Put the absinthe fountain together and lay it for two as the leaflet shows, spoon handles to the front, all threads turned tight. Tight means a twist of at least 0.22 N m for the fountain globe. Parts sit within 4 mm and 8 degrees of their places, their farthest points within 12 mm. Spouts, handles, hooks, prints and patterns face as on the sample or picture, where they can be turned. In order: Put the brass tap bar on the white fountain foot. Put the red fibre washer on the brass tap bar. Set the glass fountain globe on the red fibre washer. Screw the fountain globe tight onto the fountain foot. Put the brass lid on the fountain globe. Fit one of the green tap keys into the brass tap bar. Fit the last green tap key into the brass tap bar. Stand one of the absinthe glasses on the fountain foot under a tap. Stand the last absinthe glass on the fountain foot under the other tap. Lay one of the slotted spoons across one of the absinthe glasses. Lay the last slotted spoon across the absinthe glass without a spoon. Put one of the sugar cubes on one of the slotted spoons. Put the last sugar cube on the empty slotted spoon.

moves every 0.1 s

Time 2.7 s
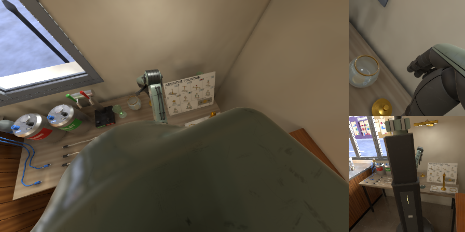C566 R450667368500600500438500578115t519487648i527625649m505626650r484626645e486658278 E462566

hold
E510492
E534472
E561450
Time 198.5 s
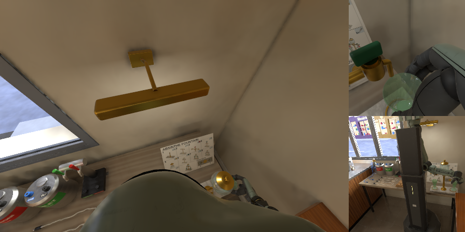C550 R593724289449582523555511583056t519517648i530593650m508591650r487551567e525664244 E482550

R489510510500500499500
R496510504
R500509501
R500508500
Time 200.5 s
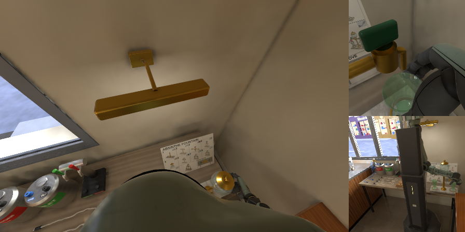C550 R590730292449583523555510583078t519507649i531604650m508604650r487549574e522664245 E482550

Rr500499505
hold
Rr500500502
hold
hold
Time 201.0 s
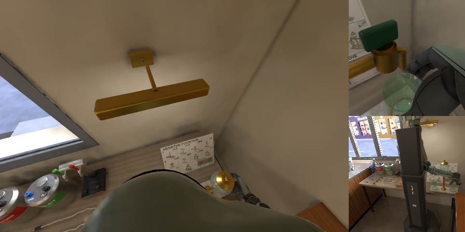C550 R590730292449583523555510583078t520508649i531604650m508605650r487549580e522664245 E482550

R504494498
R508486496
R513479494
R515475493
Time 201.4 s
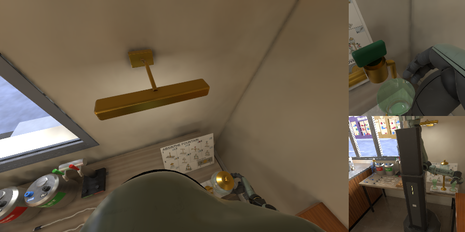C550 R595723290449583523555510583078t520508649i531604650m508605650r487549580e525664244 E482550

R514478494
R510485496
R504493498
hold
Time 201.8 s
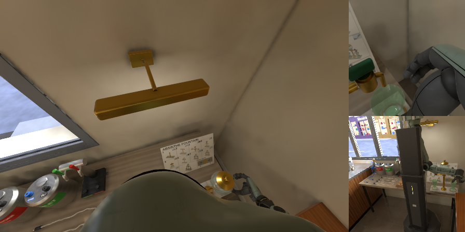C550 R598717288449583523555510583078t520508649i531604650m508605650r487549580e528663244 E482550

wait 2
Rt499499500i499502500m500499500
Rt500495501i497507501m499485495
Rt500488501i494510501m498460476
Rt500485500i491515499m499454455
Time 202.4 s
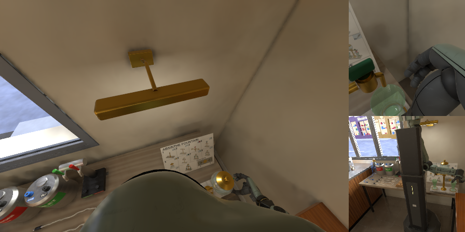C550 R598718288449583523555510583077t519501650i528612651m507583641r487549580e528663244 E482550

Rt500486498i493513498m501469454
Ri495508498
Rm501497489
Rm500499493
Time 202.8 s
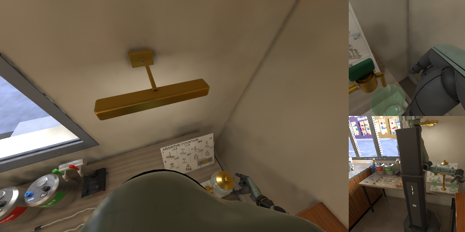C550 R598718288449583523555510583082t519488648i520625649m508552595r487549580e528663244 E482550

Rm500500494
R500495500500499500500t500503501i500497501
R499487501500498499500t500506501i500494501
R499477504499496498500t500509501i500491501
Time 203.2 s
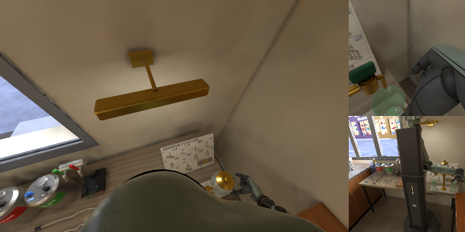C550 R598715288449583523554510584077t519490648i519621649m508552589r487549580e528663244 E482550

R498467507499494497500t500510500i500490500
R496458510498491494500t500510500i500491500
R493454515497489491500t500510500i500491500
R491456519497488489500t500510500i500490500
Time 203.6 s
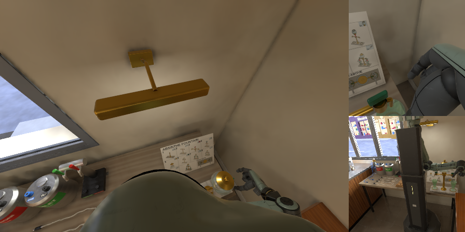C550 R596698292456589514544508589057t520504649i520608650m508552589r487549580e528662246 E482550

R489461521497488488500t500510496i500489494
R487467521498488487500t501510489i501490488
R486473521499488487500t502510484i502491484
R485477521500488487500t501506488i502492487
